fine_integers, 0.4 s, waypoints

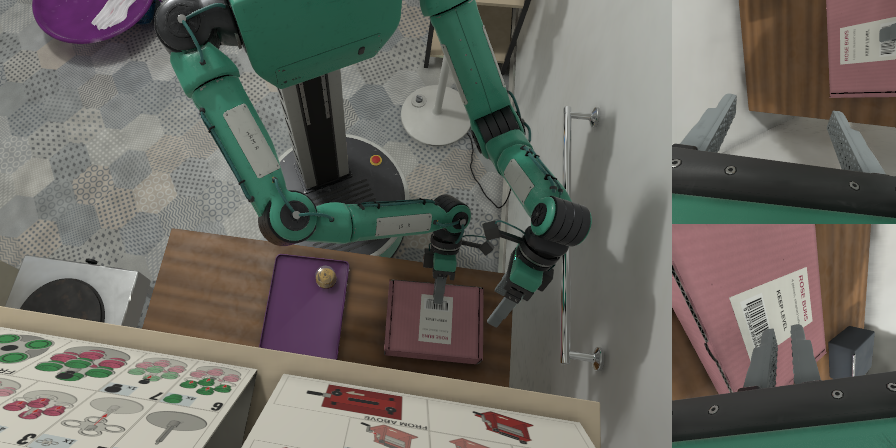R 625 69 125, 62 -34 -71, 63 -33 71, 14. L 728 115 369, 30 -49 -82, -58 59 -57, 86. Base. Camera 870 -200 1380, -37 8 -92, 36 93 -6
62492,6904,12509,20702,12475,5107,1400,72767,11479,36852,-10467,27039,-9054,8566,0,0,0

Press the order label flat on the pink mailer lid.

69510,3137,10727,21136,12699,4878,1400,72769,11475,36861,-10464,27043,-9041,8566,1,-1,0
